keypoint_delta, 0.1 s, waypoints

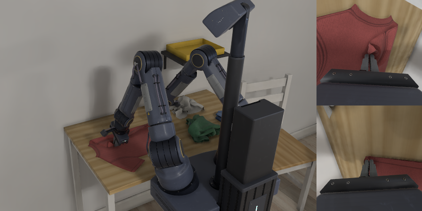R 0 960 1628, -25 88 42, 46 48 -75, 2. L -187 965 1433, -23 89 40, -46 -46 76, 4. Base. Camera 985, 1 47 88, 100 -2 0

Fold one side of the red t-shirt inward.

R497497505500503499510510483 L495495506499499502505505490 B500501500
